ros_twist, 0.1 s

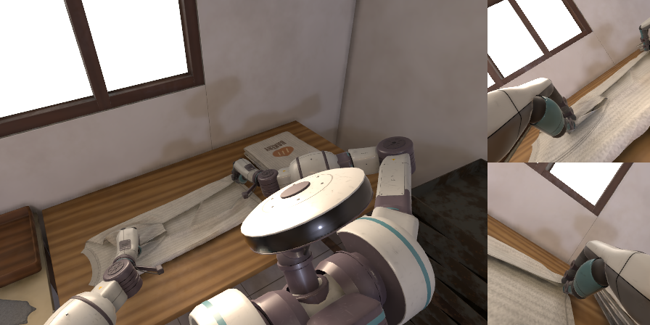R 854 -237 39, 59 0 -81, 81 0 59, 0, tips 20 48 154, 31 62 155, 5 60 154. L 712 255 46, 56 -13 -82, -80 18 -58, 0, tips 23 -49 153, 31 -62 155, 8 -60 154. Base. Camera -186 318 962, 71 -40 -58, -52 -86 -3

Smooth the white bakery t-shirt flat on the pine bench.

right_twist: {linear: {x: -0.008, y: -0.005, z: -0.008}, angular: {x: 0.00, y: 0.00, z: 0.00}}
right_gripper: {position: 0.000}
right_thumb: {thumb_x: 0.000, thumb_y: 0.000, thumb_z: 0.000}
right_index: {index_x: 0.000, index_y: 0.000, index_z: 0.000}
right_middle: {middle_x: 0.000, middle_y: 0.000, middle_z: 0.000}
left_twist: {linear: {x: -0.015, y: -0.005, z: -0.006}, angular: {x: 0.00, y: 0.00, z: 0.00}}
left_gripper: {position: 0.000}
left_thumb: {thumb_x: 0.000, thumb_y: 0.000, thumb_z: 0.000}
left_index: {index_x: 0.000, index_y: 0.000, index_z: 0.000}
left_middle: {middle_x: 0.000, middle_y: 0.000, middle_z: 0.000}
cmd_vel: {linear: {x: 0.000, y: 0.000}, angular: {z: 0.00}}
